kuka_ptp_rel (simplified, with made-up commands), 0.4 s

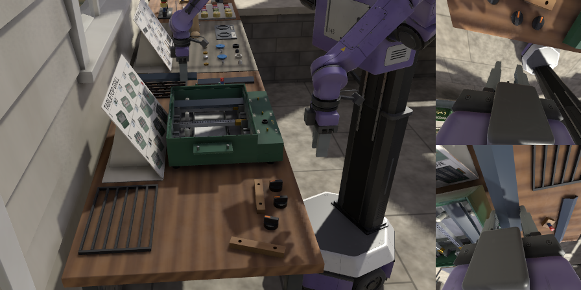R joints 126 13 -11 81 16 -52 18, 558 -397 140, 1 0 -100, -40 -92 0, 48. L joints 149 28 0 107 -21 -52 2, 478 351 197, 0 0 -100, -39 -92 0, 32. Torso joints 808. Base. Camera 1127 1092 814, -36 -76 -53, -90 44 -2

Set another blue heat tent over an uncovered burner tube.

R: PTP_REL {A1 12.56, A2 -9.74, A3 4.12, A4 13.61, A5 2.53, A6 -0.04, A7 7.38}
R: GRIP(37.5)
L: PTP_REL {A1 -0.05, A2 0.05, A3 0.00, A4 -0.07, A5 0.01, A6 -0.03, A7 -0.04}
